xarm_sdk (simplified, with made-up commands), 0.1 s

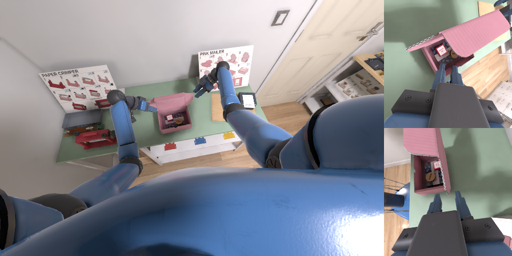R 651 -172 984, -2 67 -75, 100 1 -2, 34. L 570 115 1006, 15 -54 -83, -56 -73 38, 16. Base. Camera 91 -13 1668, 42 -10 -90, -22 -97 0
right.set_servo_cartesian([651.1, -171.8, 984.2, -178.2, -41.8, 89.3])
right.set_gripper_position(307)
left.set_servo_cartesian([570.3, 115.4, 1006.1, 155.2, -24.5, -26.7])
left.set_gripper_position(147)
base.move(0.0, 0.0, 0.0)

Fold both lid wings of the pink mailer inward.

right.set_servo_cartesian([650.8, -172.3, 984.2, -178.2, -41.8, 89.3])
left.set_servo_cartesian([585.5, 147.9, 1012.9, 162.9, -28.5, -46.2])
left.set_gripper_position(307)
base.move(-0.2, -0.1, 0.0)
